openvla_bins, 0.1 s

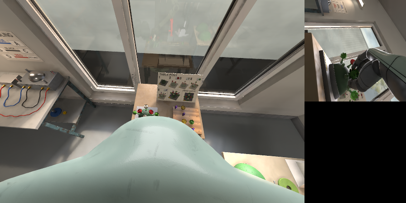R -72 202 885, 28 -59 75, -58 -73 -36, 35, tips 20 26 149, 31 81 150, 8 80 149, -14 52 68. Base. Camera 943, 0 -49 -87

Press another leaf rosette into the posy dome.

128 128 128 128 128 128 79 129 127 128 128 128 128 128 128 128 128 128 128 128 128 128
